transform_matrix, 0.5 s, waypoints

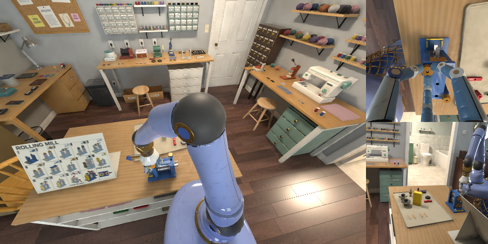R 333 246 146, 0 0 -100, 86 -51 0, 18, tips 0 -17 146, 16 7 147, -14 9 146. Base. Camera 19 137 784, 69 -12 -72, -17 -98 0
matrix: 0.505 0.863 -0.001 0.333 0.863 -0.505 -0.001 0.246 -0.001 0.000 -1.000 0.146; gripper: 0.018; thumb: 0.000 -0.017 0.146; index: 0.016 0.007 0.147; middle: -0.014 0.009 0.146
base: 0.000 0.000 0.000

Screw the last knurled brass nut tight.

matrix: 0.925 0.381 0.001 0.333 0.381 -0.925 0.002 0.247 0.001 -0.001 -1.000 0.140; gripper: 0.002; thumb: 0.000 0.003 0.134; index: -0.013 -0.002 0.129; middle: 0.008 -0.010 0.129
